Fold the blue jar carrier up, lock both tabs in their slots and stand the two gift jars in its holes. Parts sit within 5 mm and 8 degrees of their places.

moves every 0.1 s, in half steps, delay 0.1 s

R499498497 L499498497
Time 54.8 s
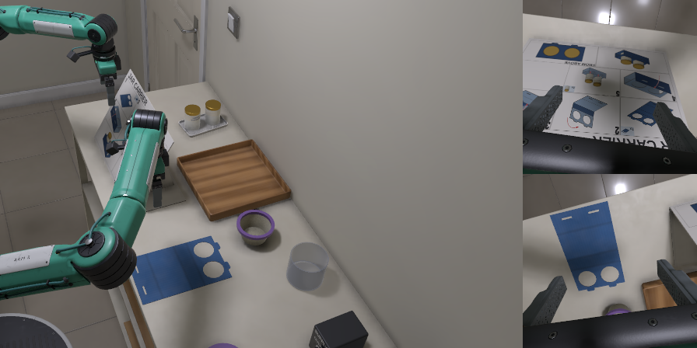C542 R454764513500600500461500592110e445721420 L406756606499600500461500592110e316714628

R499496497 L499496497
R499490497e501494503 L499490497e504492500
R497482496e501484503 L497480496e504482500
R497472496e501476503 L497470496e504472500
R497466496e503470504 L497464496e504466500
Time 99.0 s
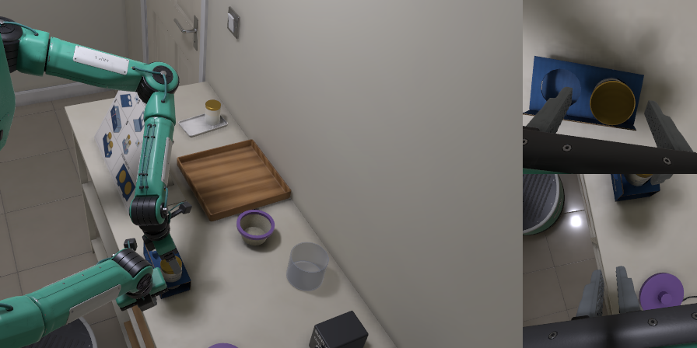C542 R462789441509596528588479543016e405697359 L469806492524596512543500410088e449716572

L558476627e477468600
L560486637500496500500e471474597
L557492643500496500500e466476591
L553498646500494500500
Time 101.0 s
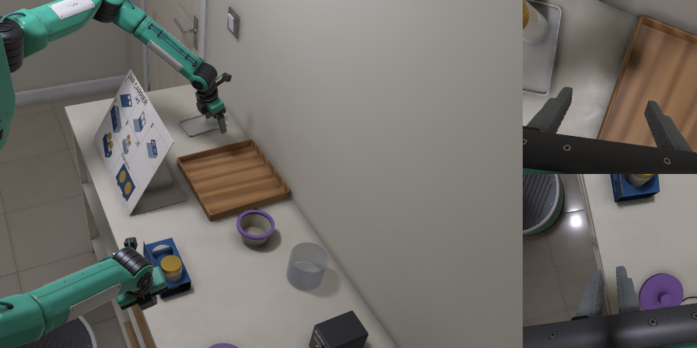C542 R462789442509596528588479543016e405697359 L488800640521597515560500420088e398697644

L468488641502494500500
L470488635502494500500
L475490607
L486490564500496498500
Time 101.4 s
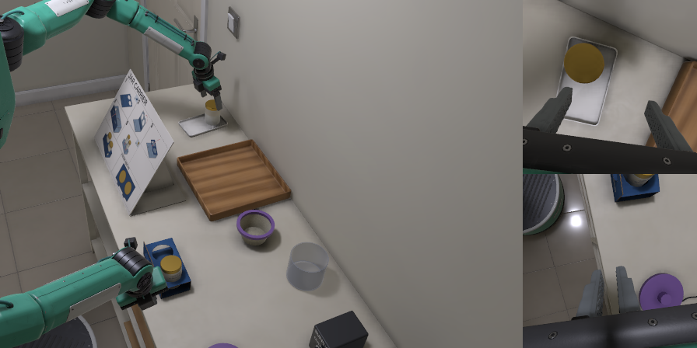C542 R462789442509596528588479543016e405697359 L482798670520597516564500423088e392696647

L494494525
hold
hold
hold
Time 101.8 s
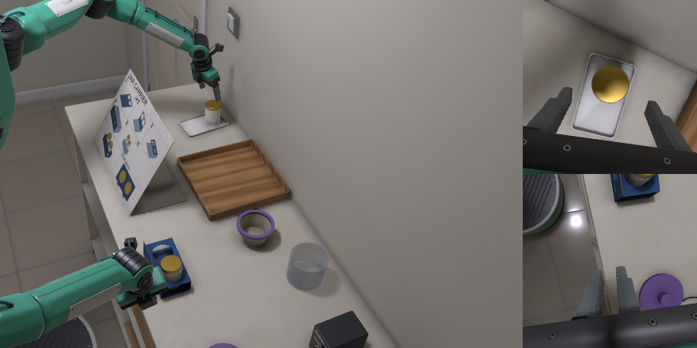C542 R462789442509596528588479543016e405697359 L480797679520597516565499424088e391696647

hold
hold
hold
L497496494
hold
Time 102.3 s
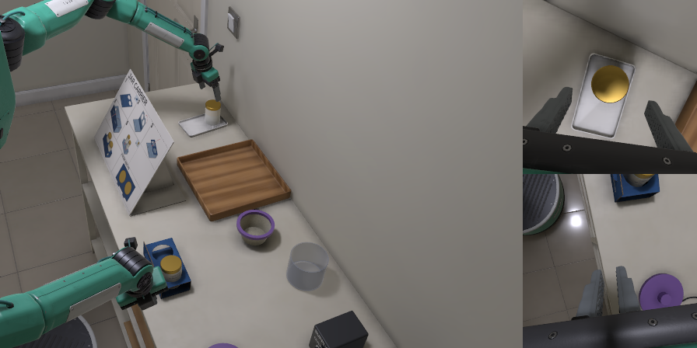C542 R462789442509596528588479543016e405697359 L480797679520597517565499424088e391696647

hold
hold
L502518502
L507540505
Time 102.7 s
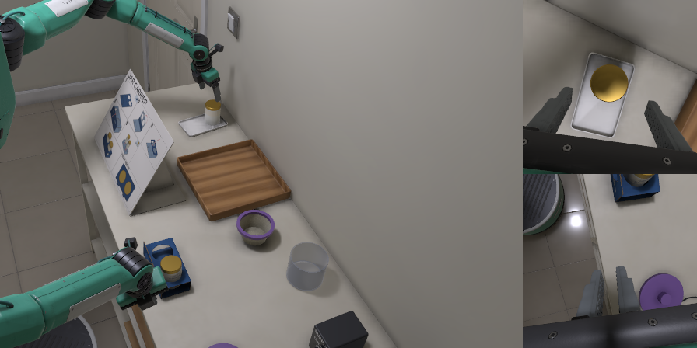C542 R462789442509596528588479543016e405697359 L480797679520597517565499424088e391696647

L511562507
L513570509
L511558507
L505536506
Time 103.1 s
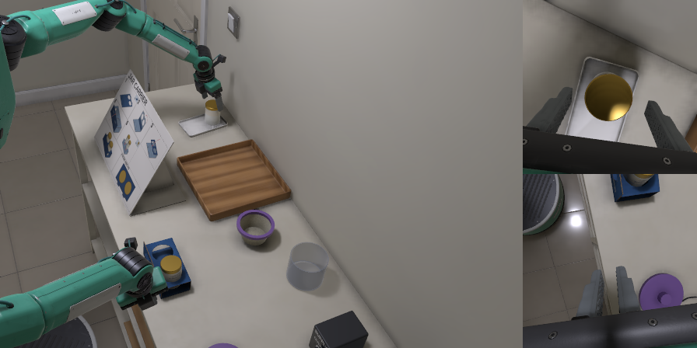C542 R462789442509596528588479543016e405697359 L484812681520597516565499424088e401706641

L500512502
hold
hold
L496496498500500500460
